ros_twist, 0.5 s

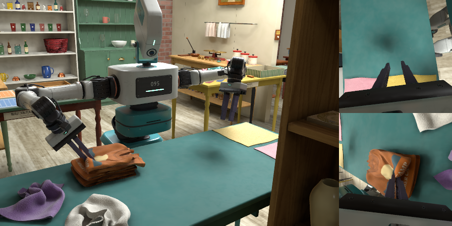R 361 -418 846, 2 55 -84, -2 -84 -55, 5. L 409 233 911, 14 -31 -94, -99 -2 -14, 40. Base. Camera 1396 -782 1350, -79 55 -29, 57 82 2

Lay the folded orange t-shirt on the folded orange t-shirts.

right_twist: {linear: {x: 0.001, y: -0.003, z: -0.002}, angular: {x: 0.01, y: 0.00, z: 0.01}}
right_gripper: {position: 0.004}
left_twist: {linear: {x: 0.000, y: 0.000, z: 0.000}, angular: {x: 0.00, y: 0.00, z: 0.00}}
left_gripper: {position: 0.040}
cmd_vel: {linear: {x: 0.000, y: 0.000}, angular: {z: 0.000}}
